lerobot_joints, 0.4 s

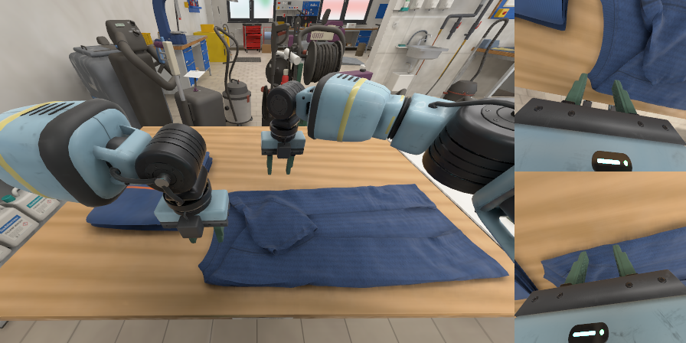R joints 131 12 -101 67 102 -86 52, 614 -64 86, 0 0 -100, 3 -100 0, 46. L joints 135 34 -98 124 -80 84 -89, 400 109 88, 0 0 -100, 3 -100 0, 46. Torso joints 348. Base. Head 0 42. Camera 223 3 435, 74 0 -67, 0 -100 0
{"right_j1.pos": 131.0, "right_j2.pos": 12.3, "right_j3.pos": -100.6, "right_j4.pos": 66.7, "right_j5.pos": 102.0, "right_j6.pos": -86.1, "right_j7.pos": 51.5, "right_grip.pos": 42, "left_j1.pos": 135.0, "left_j2.pos": 33.8, "left_j3.pos": -97.6, "left_j4.pos": 123.8, "left_j5.pos": -80.4, "left_j6.pos": 83.8, "left_j7.pos": -89.5, "left_grip.pos": 42, "t1.pos": 348.5, "forward.pos": 0.0, "left.pos": 0.0, "turn_left.pos": 0.0, "pan.pos": 0.0, "tilt.pos": 42.1}

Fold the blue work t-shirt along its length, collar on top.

{"right_j1.pos": 131.0, "right_j2.pos": 12.4, "right_j3.pos": -100.6, "right_j4.pos": 66.8, "right_j5.pos": 102.0, "right_j6.pos": -86.1, "right_j7.pos": 51.6, "right_grip.pos": 42, "left_j1.pos": 135.0, "left_j2.pos": 33.8, "left_j3.pos": -97.6, "left_j4.pos": 123.9, "left_j5.pos": -80.4, "left_j6.pos": 83.7, "left_j7.pos": -89.4, "left_grip.pos": 42, "t1.pos": 348.5, "forward.pos": -2.1, "left.pos": -1.3, "turn_left.pos": 0.0, "pan.pos": -0.1, "tilt.pos": 42.0}
